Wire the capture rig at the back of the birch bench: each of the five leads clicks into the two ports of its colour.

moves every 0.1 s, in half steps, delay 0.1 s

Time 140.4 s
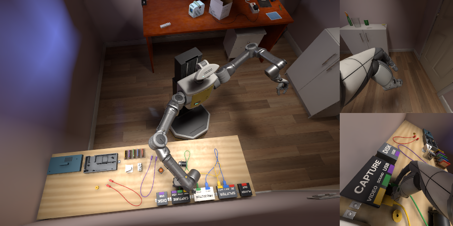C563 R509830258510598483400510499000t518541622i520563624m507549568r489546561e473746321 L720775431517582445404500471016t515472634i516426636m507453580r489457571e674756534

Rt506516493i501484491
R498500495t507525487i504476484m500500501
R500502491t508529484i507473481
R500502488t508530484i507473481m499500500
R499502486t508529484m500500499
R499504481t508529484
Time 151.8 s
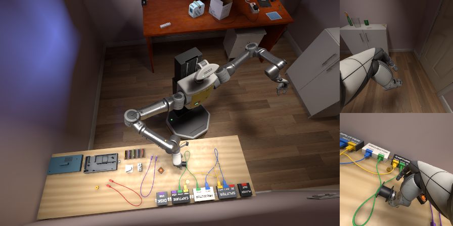C563 R513813298520598499495500400042t512511634i516591635m507547580r489544571e427743361 L720775430517582445404500471016t515472634i516426636m507453580r489457571e675756534

R509506500
R508504502
R508504502
R509504500
R507506499
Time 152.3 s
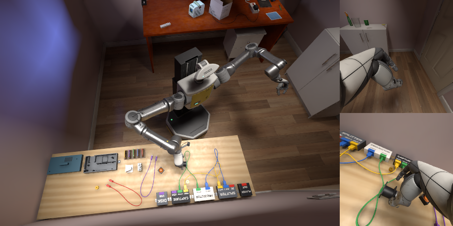C563 R516815298520598499496500400042t512511634i516591635m507547580r489544571e429742358 L720775430517582445404500471016t515472634i516426636m507453580r489457571e675756534

R504508500
R504510502
R504510502499498497500
R504508502
R502508501500500500500
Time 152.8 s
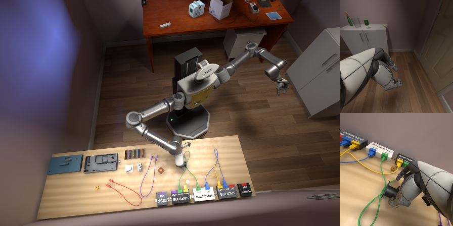C563 R517818298521598499497500400042t512511634i516591635m507547580r489544571e431741356 L720775430517582445404500471016t515472634i516426636m507453580r489457571e675756534

R504510502
R504510502
R502510501
R500510500
R499510502
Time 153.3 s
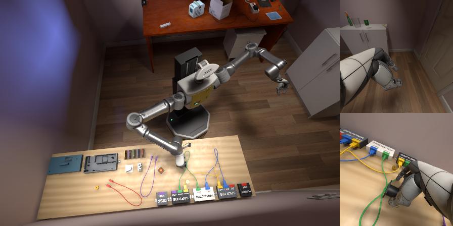C563 R518821298521598500497500400042t512511634i516591635m507547580r489544571e432741354 L720775430517582445404500471016t515472634i516426636m507453580r489457571e675756534

R499510502
R499510502
R499510502
R499510502
R499510502
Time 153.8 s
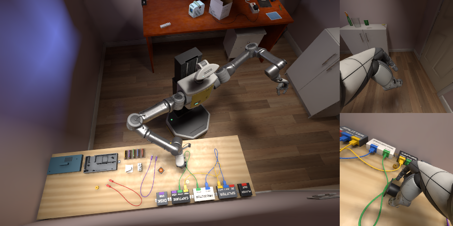C563 R519824298521598500497500400042t512511634i516591635m507547580r489544571e433741353 L720775430517582445404500471016t515472634i516426636m507453580r489457571e675756534

R499510502
R500508500
R500504500
hold
hold
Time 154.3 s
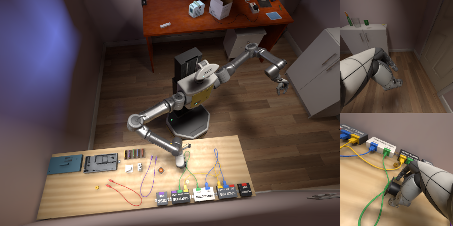C563 R519826298521598500497500400042t512511634i516591635m507547580r489544571e434741352 L720775430517582445404500471016t515472634i516426636m507453580r489457571e675756534

hold
Ri500497500
Rt501502500i500495500
Ri500495500
R497500501i500495500
Rt500502500i500495500
R499498502i500495500
R499498502t501502500i500495500
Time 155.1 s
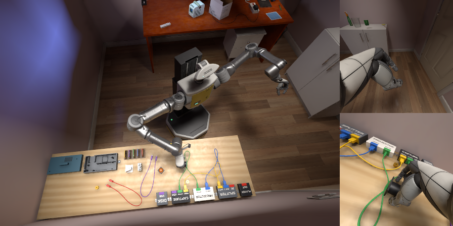C563 R518826298521598500497500400036t512513634i516583635m507547580r489544571e434742352 L720775430517582445404500471016t515472634i516426636m507453580r489457571e675756534

Rt501502500i500496500
Rt501503500i500496500
Rt501504500i500496500
Rt501504500i500496500
Rt501504500i500496500
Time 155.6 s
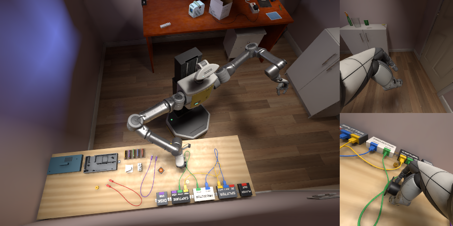C563 R518826298521598500497500400030t513516634i517577635m507547580r489544571e434742352 L720775430517582445404500471016t515472634i516426636m507453580r489457571e675756534

R499498502499496502500t501505500i500495500
R496498503499492502500t501505500i500495500
R494498503500488500500t501505500i500495500
R493498505501486498500t500503499i500497499m500500499r500500499
R492498502498482499500t500505499i500494498m500500497r500500497
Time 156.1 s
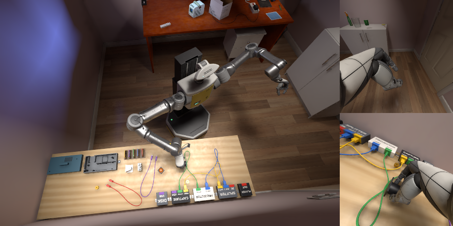C563 R518826298520598500501500400022t514522634i517573636m507547580r489544571e433742353 L720775430517582445404500471016t515472634i516426636m507453580r489457571e675756534

R492498502498480499500t500505499m500500496
R492498502500478500500t501508499i501493499r500500497
R494498503501478498500t501508499i501494499m500500497r500500497
R494498503501482498500t500507499m500500497r500500497
R494498503500484500500
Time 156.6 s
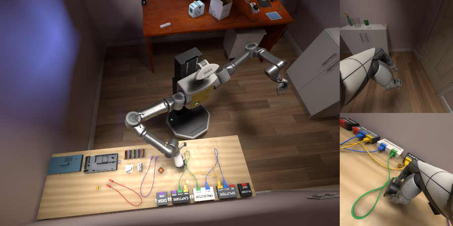C563 R516826299520598504519500402021t514522634i516572635m507547576r489544568e429743358 L720775430517582445404500471016t515472634i516426636m507453580r489457571e675756534

R494498503500488500500t500507499m500500497r500501498
R496498503500492500500
hold
R499498502500498500500
R497498501500498500500
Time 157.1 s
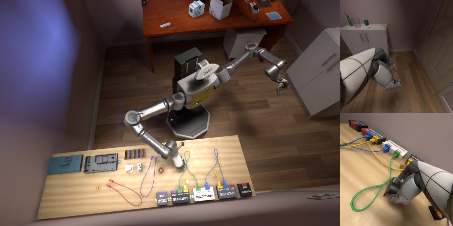C563 R515826300520598506530500405021t514522634i516572636m507547572r489545564e427743360 L720775430517582445404500471016t515472634i516426636m507453580r489457571e675756534

hold
hold
hold
R501498503t500503499i500497499
Rt500501500i500499500
Rt500499500i500501500
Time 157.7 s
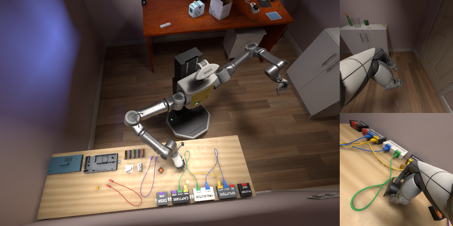C563 R515826300519598506531500405022t514522634i516572635m507547572r489545564e427744360 L720775430517582445404500471016t515472634i516426636m507453580r489457571e675756534

R499498502
Rt500499500i500501500
Rt500499500i500501500
Rt499495500i500505500
R499496502t499493500i500511500m500499503r500499503
R499478502t499491500i500513500m500500506r500499505
